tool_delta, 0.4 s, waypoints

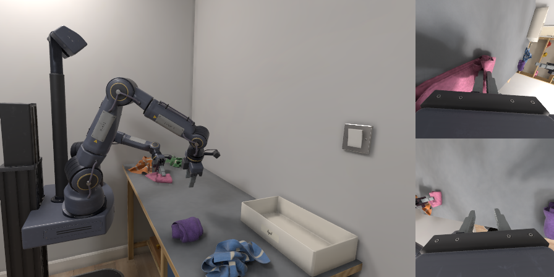R -64 320 971, -17 88 44, 32 47 -82, 44. L -251 437 1393, 40 60 -70, 30 -80 -52, 7. Base. Camera 1231, 1 14 99, 100 -4 0

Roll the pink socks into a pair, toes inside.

R500500500 L500496500498501499493 B500500500
